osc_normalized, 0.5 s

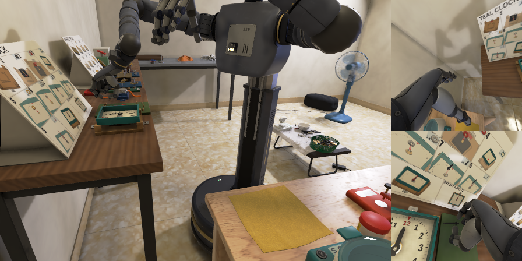R 578 -263 924, 0 0 -100, 60 -80 0, 9, tips 18 29 107, 18 64 108, 7 43 74, -10 41 66, -22 38 59. L 591 155 1152, 0 0 -100, -100 0 0, 96, tips 15 12 123, 21 -106 124, 4 -106 125, -13 -107 122, -28 -104 102. Base. Camera 947 544 1166, -67 -63 -40, -69 72 2

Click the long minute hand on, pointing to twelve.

[-0.016, -0.161, -0.053, 0.005, -0.001, 0.564, 0.79, 0.000, 0.000, 0.000, 0.000, 0.000, 0.000, 0.000, 0.000, 0.000, 0.000, 0.000, 0.000, 0.000, 0.000, 0.000, 0.000, 0.000, 0.000, 0.000, 0.000, 0.000, -1.00, 0.000, 0.000, 0.000, 0.000, 0.000, 0.000, 0.000, 0.000, 0.000, 0.000, 0.000, 0.000, 0.000, 0.000, 0.000, 0.000, 0.000, 0.000]
